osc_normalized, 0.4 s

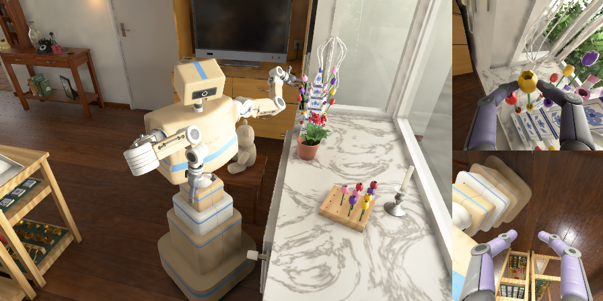R 245 -207 236, -15 -5 -99, 62 -78 -5, 36, tips 0 -27 146, 0 26 147. L -85 939 308, 24 83 -50, 89 2 46, 26, tips 0 22 145, 0 -20 146. Base. Camera 1055 -715 1110, -63 54 -56, 66 75 -2

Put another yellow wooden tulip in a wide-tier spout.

[0.000, 0.000, 0.000, 0.000, 0.000, 0.000, 0.43, 0.000, 0.000, 0.000, 0.000, 0.000, 0.000, 0.074, -0.014, -0.141, 0.000, 0.000, 0.000, 0.83, 0.000, 0.000, 0.000, 0.000, 0.000, 0.000, 0.000, 0.000, 0.000]
